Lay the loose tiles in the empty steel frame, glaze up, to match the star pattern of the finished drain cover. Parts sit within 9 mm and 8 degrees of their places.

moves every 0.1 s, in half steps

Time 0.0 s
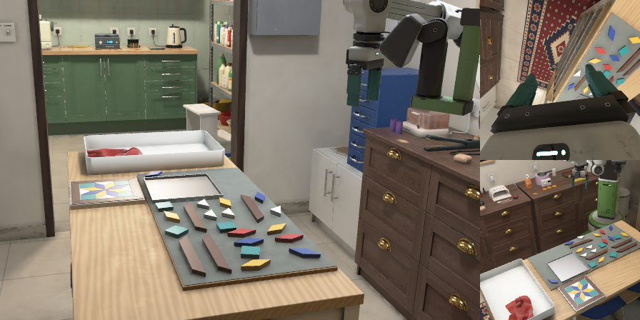C516 R578553582501600501437501422094e650514612

R496504501
R496502501 B502500498
B507498493
B515496487
R498504505 B521495480
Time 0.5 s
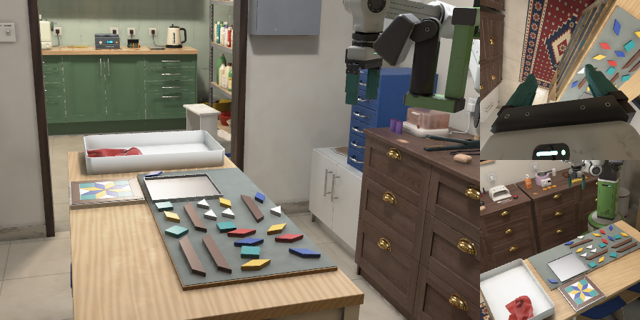C516 R578554590501600501434501425094e651514616

B528493476
B535490472
B538489467
B537490464
B537491463
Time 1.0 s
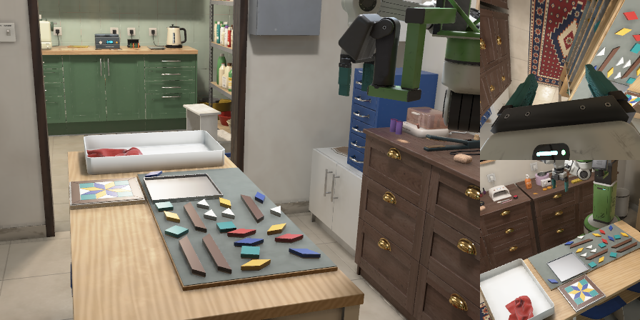C516 R582553621500600501426501433094e660513635

B537491463
B536491465
B533492468
B528493473
B523495478
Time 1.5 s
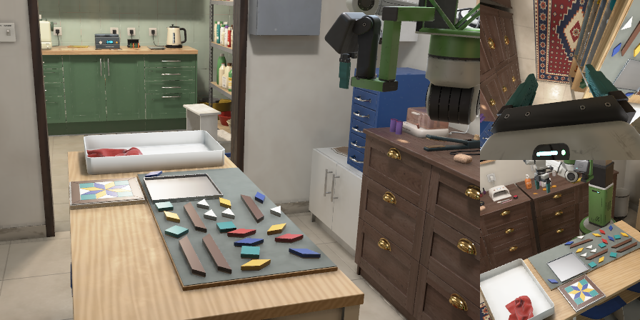C516 R589553647501600500419501442094e669513655

B517496484
B509498491
B504499498
B505498502
B510496505
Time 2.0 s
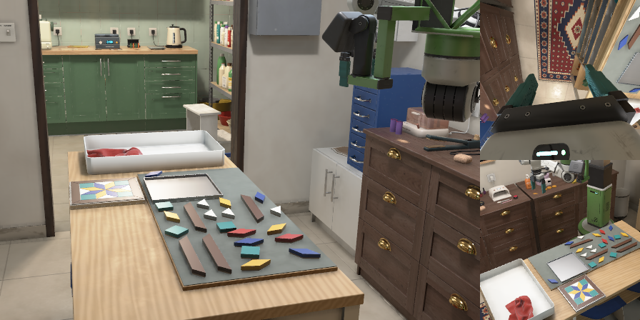C516 R590553656501600501417501444094e671513661

B515494508
B520492510
B525491512
B530489515
B533488516
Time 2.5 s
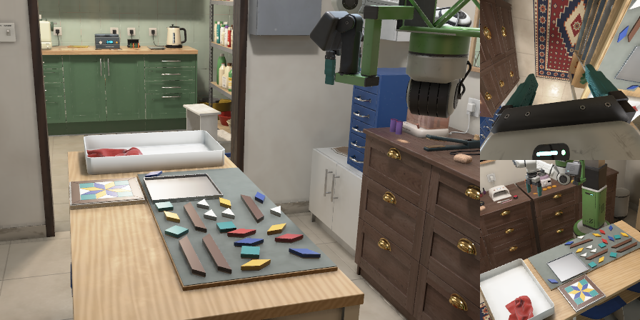C516 R580553666501600501420501440094e661513674

B536487517
B538486518
B539485519
B539485519
B539486518
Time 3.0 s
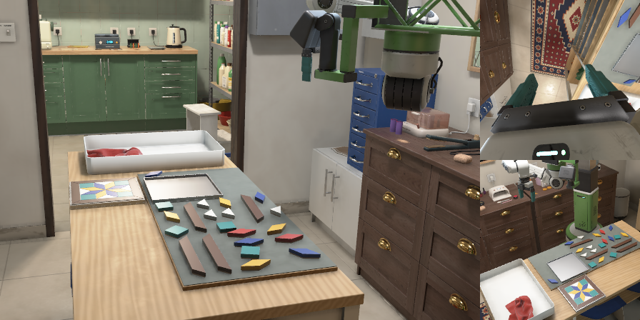C516 R566553679501600501424501435094e645513694

B537486517
B535487516
B532488515
B528490513
B523491511
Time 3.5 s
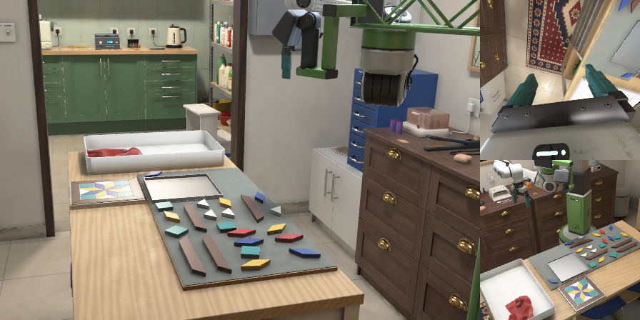C516 R550553692501600501428501430094e629513710

B518493509
B513495506
B507497503
hold
hold
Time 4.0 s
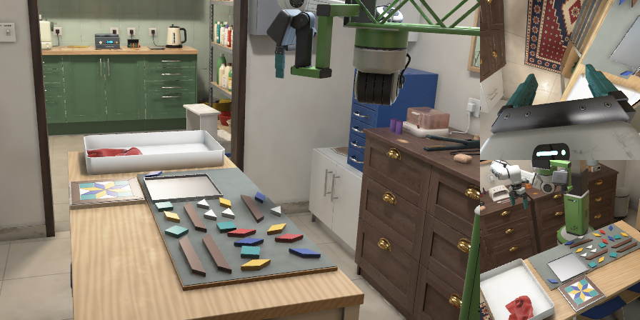C516 R546553695500600501429501429094e624513716

hold
R496508491500500500460
R490514480500500500460
R483524468500500500460
R476532456500498500460
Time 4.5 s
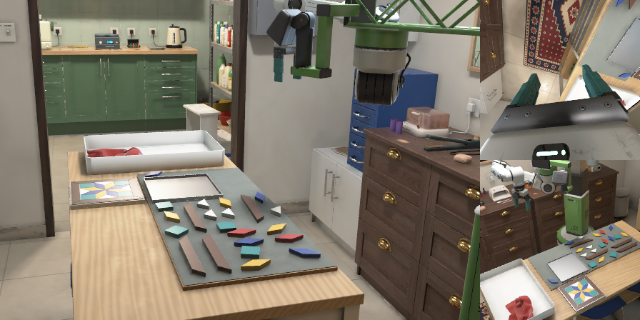C516 R543557690501600501429501429079e621513717

R468542442500498500463
R462548431e425520521
R458552426e411524520
R456554423498498501500e409510508
R457556420e401516505
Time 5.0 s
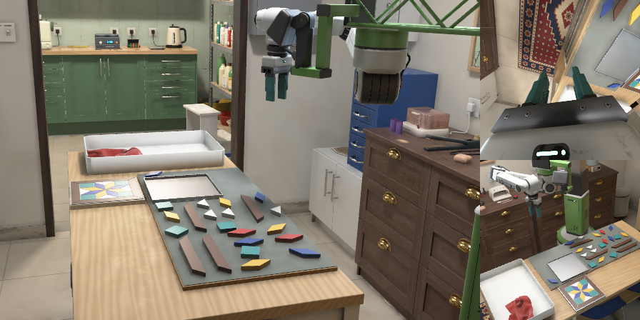C516 R533569673501600501430501428046e600516720

R455556419e390532505
R455556419499498503500e389526492
R456556421
R456556421
R456556421500498500500
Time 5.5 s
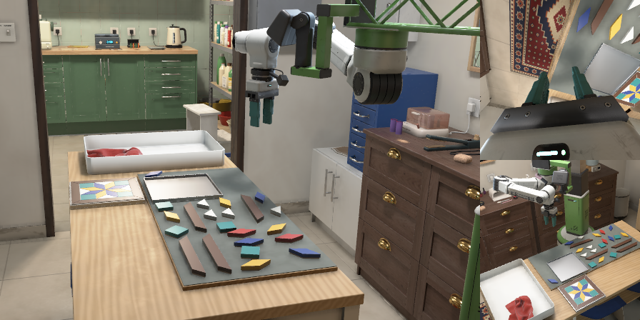C516 R521584651500600500431500428046e570522718

R457554420
R457554420498498501500
R455556419
R455556419
R456556421500498500500
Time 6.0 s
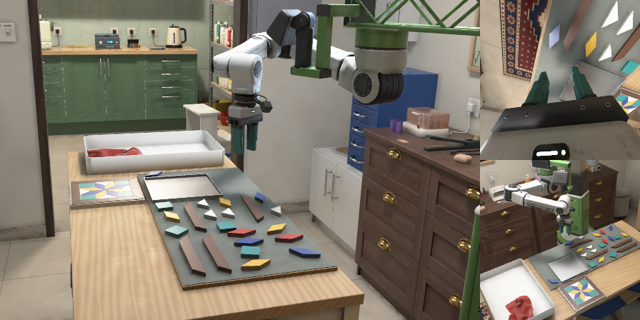C516 R509598630500600500432500427046e542528704

R458554422
R461550429499498503500
R467542438
R476532456
R484522470
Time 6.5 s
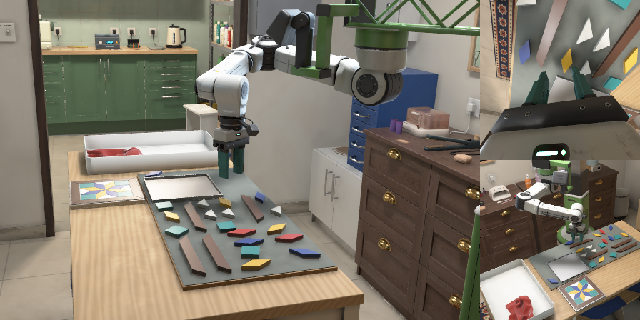C516 R499611612500600500433500426046e526536689

R492512486
R495504493500498500500
R499502498
R500502500500500500500
hold
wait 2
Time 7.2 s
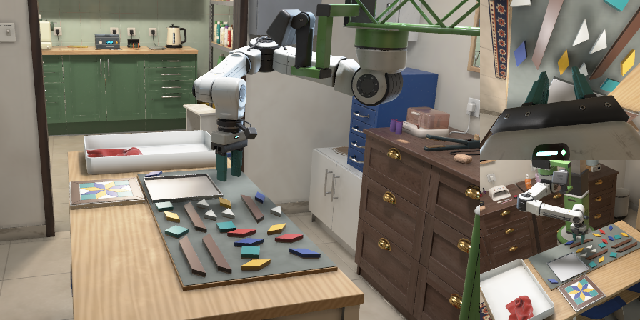C516 R498612610500600500433500425046e524537687

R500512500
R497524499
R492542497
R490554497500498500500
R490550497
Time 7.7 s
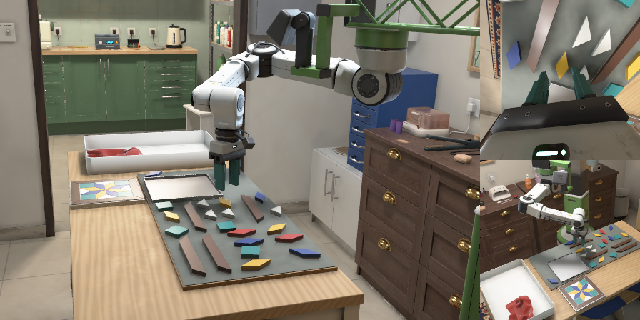C516 R496618610500600500433500425046e522542686

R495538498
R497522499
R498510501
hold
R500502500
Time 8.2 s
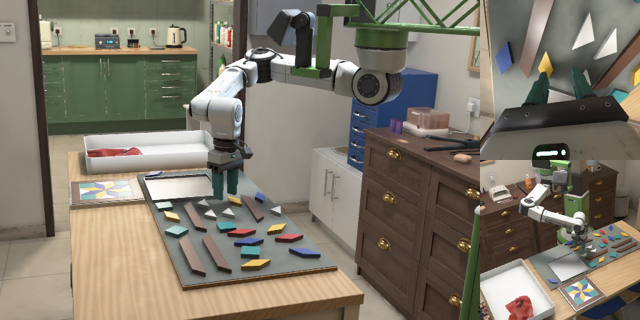C516 R495625610500600500434500425046e522545685

hold
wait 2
R510502509500494500500
R518502519500490500500
R522504522500488500500
R520504518500488500500
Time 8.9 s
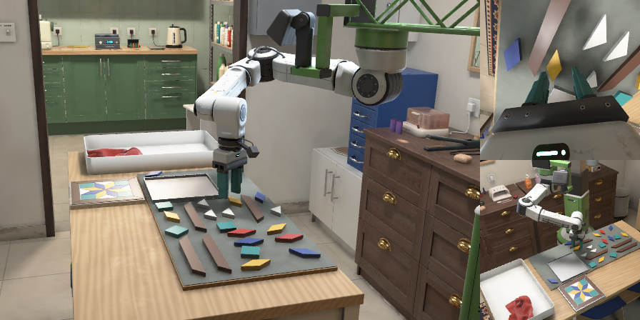C516 R499625613500600500440500420046e524545688

R513504512
R505502507
R501502502500498500500
hold
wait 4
R500504500
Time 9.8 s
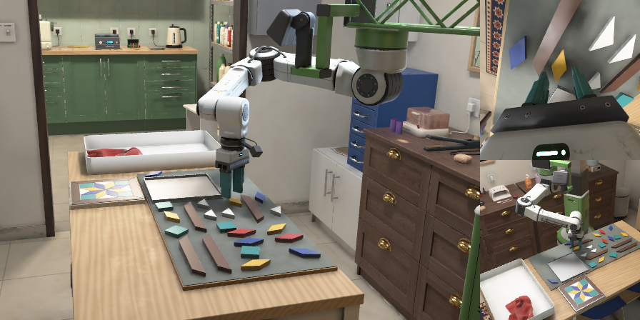C516 R500625615500600500442500419046e525545690

hold
hold
hold
R500504500
R500508500
R500512500
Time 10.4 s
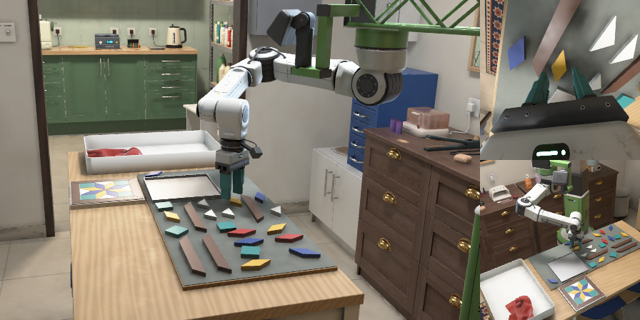C516 R500626615500600500442500419046e525545690

R500514500
R500514500
R500514500
R502514499
R500502500
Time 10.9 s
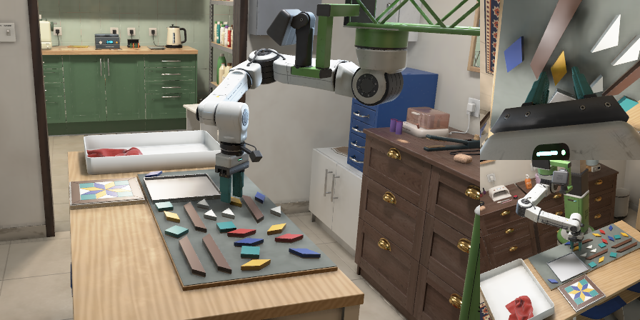C516 R500628615500600500442500419046e525547689

hold
hold
hold
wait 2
R502490499
R502480499
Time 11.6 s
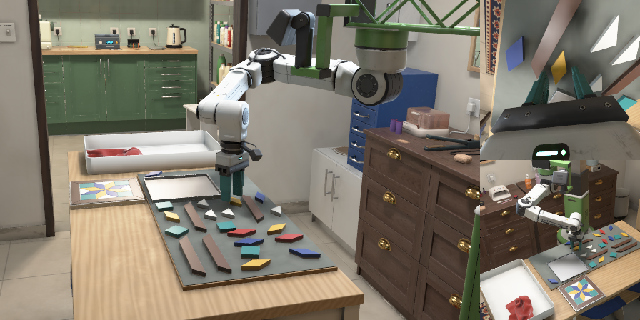C516 R500627614500600500442500419046e525546690

R500488500500502500500
hold
R500502500
R500498500
hold
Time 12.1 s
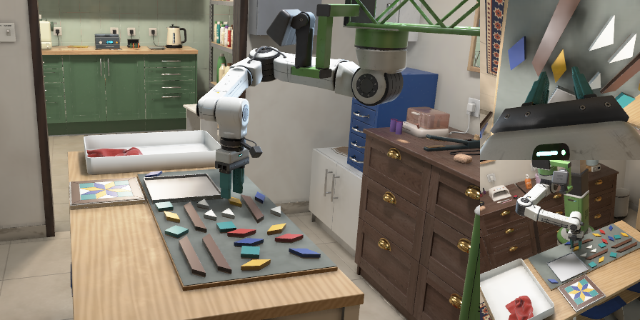C516 R500625615500600500441500419046e525545690

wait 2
R502504499
R502508499
R500512500
R500514500
R500514500
